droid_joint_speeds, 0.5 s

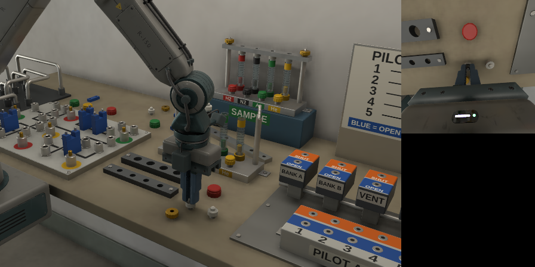R joints 46 31 -18 111 14 40 -72, 297 -409 882, 0 0 -100, 0 -100 0, 9. Torso joints 490. Base. Camera -357 -849 1369, 77 49 -40, 55 -83 3

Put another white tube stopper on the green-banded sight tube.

[-0.22, -0.15, -0.04, -0.20, -0.11, 0.34, 0.28, 1.00, 0.000, 0.000, 0.000, 0.000]
